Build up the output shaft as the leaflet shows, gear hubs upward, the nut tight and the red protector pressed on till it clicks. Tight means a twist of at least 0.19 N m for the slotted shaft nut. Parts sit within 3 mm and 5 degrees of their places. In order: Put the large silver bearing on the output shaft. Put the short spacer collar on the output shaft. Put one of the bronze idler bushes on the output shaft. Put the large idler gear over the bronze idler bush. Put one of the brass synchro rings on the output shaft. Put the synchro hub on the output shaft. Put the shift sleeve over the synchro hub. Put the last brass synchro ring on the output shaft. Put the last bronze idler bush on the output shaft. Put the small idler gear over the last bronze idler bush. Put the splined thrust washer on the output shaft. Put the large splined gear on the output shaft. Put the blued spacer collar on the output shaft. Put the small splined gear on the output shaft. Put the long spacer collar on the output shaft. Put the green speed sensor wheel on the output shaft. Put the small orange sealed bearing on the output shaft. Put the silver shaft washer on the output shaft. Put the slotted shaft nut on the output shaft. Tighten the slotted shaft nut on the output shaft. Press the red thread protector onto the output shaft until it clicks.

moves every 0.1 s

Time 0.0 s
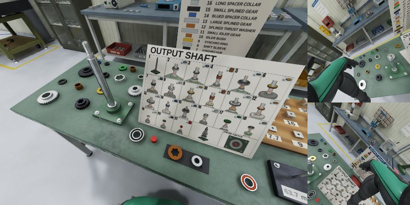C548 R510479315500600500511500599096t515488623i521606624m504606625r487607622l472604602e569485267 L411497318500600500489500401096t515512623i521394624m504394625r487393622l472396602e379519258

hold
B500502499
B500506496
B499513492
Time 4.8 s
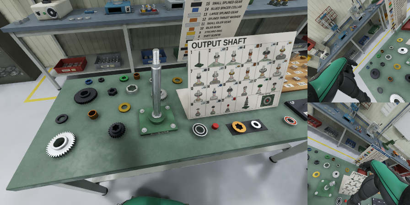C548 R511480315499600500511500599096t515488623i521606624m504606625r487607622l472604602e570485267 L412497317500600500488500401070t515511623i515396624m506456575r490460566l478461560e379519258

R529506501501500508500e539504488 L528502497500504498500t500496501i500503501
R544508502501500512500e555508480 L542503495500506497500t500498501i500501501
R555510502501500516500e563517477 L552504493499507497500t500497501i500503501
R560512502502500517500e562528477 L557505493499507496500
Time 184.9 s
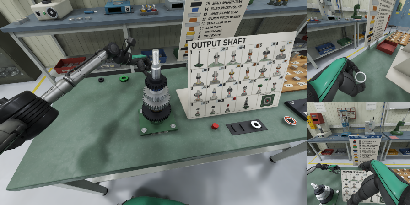C548 R575494318439579507511500599096t515488623i521606624m504606625r487607622l472604602e622519237 L496588377557579478463501407018t515476624i515431625m507456563r490458557l478459551e420559291

L498453466m500499500r500499499l500499499e466486490
L498453464500502499500e469486489
L498453463499502499500
L498454463499503500500
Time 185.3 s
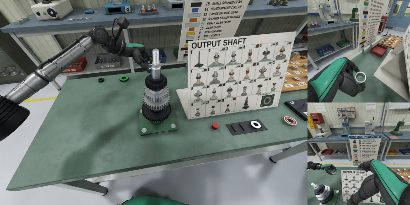C548 R575494318439579507511500599096t515488623i521606624m504606625r487607622l472604602e622519237 L495570362557579477461501408018t515476624i515431625m507455563r490458556l478458551e407553287

L497453464
L496453464500502500500
L496454464499502500500
L497454463499503500500e485482492
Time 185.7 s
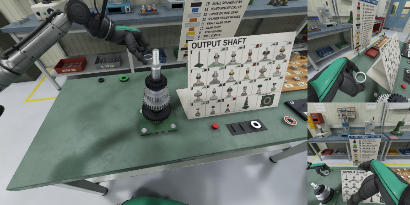C548 R575494318439579507511500599096t515488623i521606624m504606625r487607622l472604602e622519237 L493551348556579475459500409018t515476624i515431625m507455563r490458556l478458551e399548283

L498456461
L498456460500502500500
L498458460500502500500
L499460462
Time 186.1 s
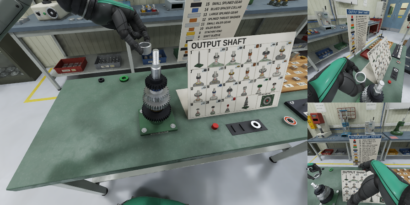C548 R575494318439579507511500599096t515488623i521606624m504606625r487607622l472604602e622519237 L492535332556579475458501409018t515476624i515431625m507455563r490458556l478458551e394541280

L499468468499502500500
L500476476
L500485486
L500493494
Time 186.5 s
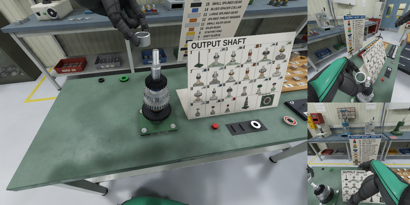C548 R575494318439579507511500599096t515488623i521606624m504606625r487607622l472604602e622519237 L492526323555579473456500410018t515476624i515431625m507455563r490458556l478458551e393537279

hold
hold
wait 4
L508500496
L516501493
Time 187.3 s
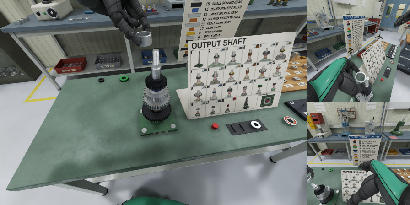C548 R575494318439579507511500599096t515488623i521606624m504606625r487607622l472604602e622519237 L494526322555579473456500410018t515476624i515431625m507455563r490458556l478458551e393537280

L520509491500501499500
L518519492
L511527495e496508496
L504529498
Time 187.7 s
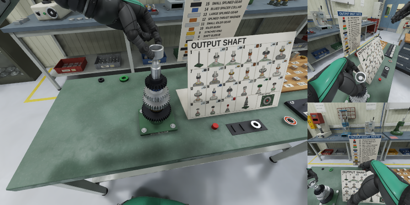C548 R575494318439579507511500599096t515488623i521606624m504606625r487607622l472604602e622519237 L500534320556578472455500411018t515476624i515431625m507455563r490458556l478458551e394539280

L500523499
L500516499
L500511500
L500511500
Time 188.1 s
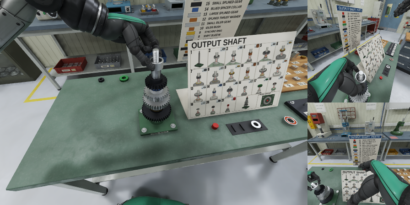C548 R575493318439579507511500599096t515488623i521606624m504606625r487607622l472604602e622519237 L500541320556578473455500411018t515477624i515431625m507455563r490458556l478458551e392542278

L500513500t501477494r500499500
L500516500
L500516500
L500511500
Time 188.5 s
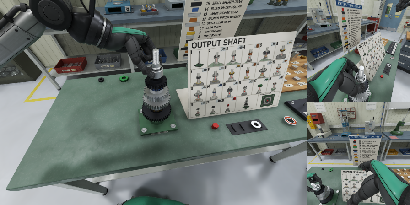C548 R575494318439579507511500599096t515488623i521606624m504606625r487607622l472604602e622519237 L500547320556578473455500411019t514477624i515431625m507455563r490457556l478458551e391544277

L499506500
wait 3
Lt501488497i502511497
L500500499t500499500i500500501
Lt500501500i500499500
L500499500t500502500i500499500
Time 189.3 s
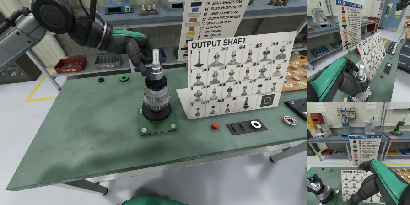C548 R575494318439579507511500599096t515488623i521606624m504606625r487607622l472604602e622519237 L500548320556578473455501411021t515478624i515429626m507455563r490457556l478458551e391544276

Lt500502500i500499499
L499498500t500503500i500498500
L492497503t500508500i500492500m500501504r500502503l500501503
L484496508t500502500i500497500m500500506r500503504
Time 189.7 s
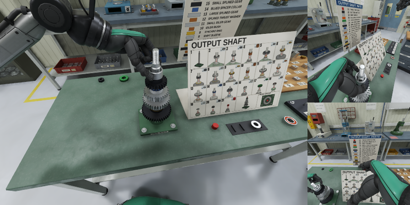C548 R575494318439579507511500599096t515488623i521606624m504606625r487607622l472604602e622519237 L499547320556578473455500411027t515482624i515425625m507455564r490458557l478458551e390544276

L473498517500498500500t500505500i500494500m500500506r500502506l501502506
L466501526500496500500t500501500i500498500m500500506l500501503
L465511534500494501500t500505500i500495500m500501505l500500503
L469520538500493501500t500502500i500498500r500500502l500500502
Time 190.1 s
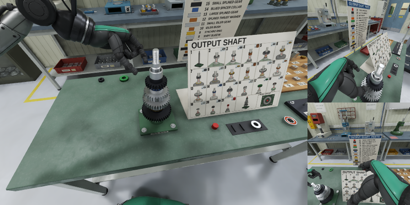C548 R575493318439579507511500599096t515488623i521606624m504606625r487607622l472604602e622519237 L487548330557578475460500408033t515486624i515420625m507456572r490460562l478460556e387544271

L472527540500491500500t500503500i500497500r500500502e496503494
L473528541501490500500m500500501r500500502
L473529541501490500500t500502500i500498500r500500502l501500501
L473529540500491500500t500502500i500498500
